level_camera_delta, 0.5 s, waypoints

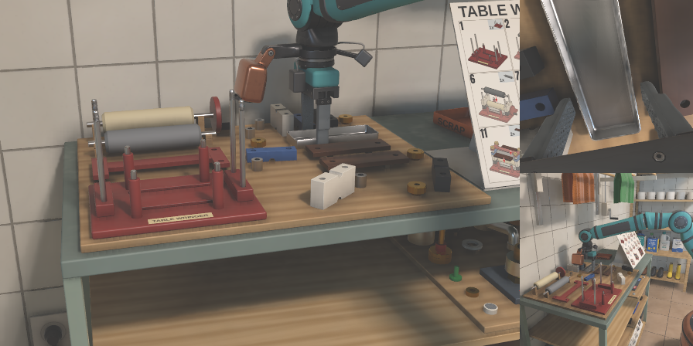R 96 355 1160, 0 100 0, 25 -1 -97, 70. Camera 1149, 0 35 94, 100 1 0

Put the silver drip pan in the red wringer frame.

R500504500500500500483
